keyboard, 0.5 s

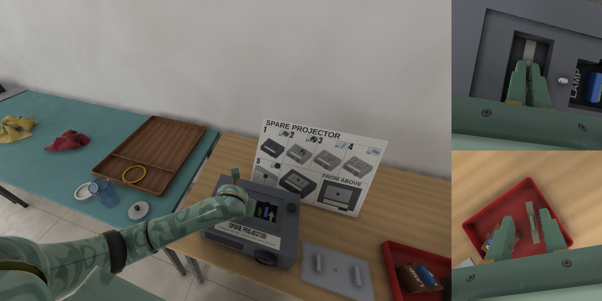R 639 508 92, 33 86 39, 76 1 -65, 34. L 45 576 327, 16 86 49, 95 0 -31, 5. Base. Camera 671, 0 70 71, 100 0 0

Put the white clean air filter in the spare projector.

R> a61 w12 q4 j1 z13 L> a1 r18 z15
